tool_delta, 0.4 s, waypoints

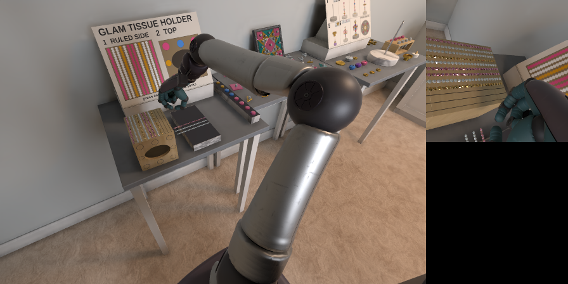R -130 428 581, 2 100 2, -96 2 28, 0, tips 18 36 107, 18 58 108, 7 43 74, -10 40 66, -21 39 59. Base. Camera 578, 0 71 71, 100 0 0

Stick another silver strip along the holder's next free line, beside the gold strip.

R467474560496500562500t500499500i500500500m500500500r500500500l499500499 B500499500
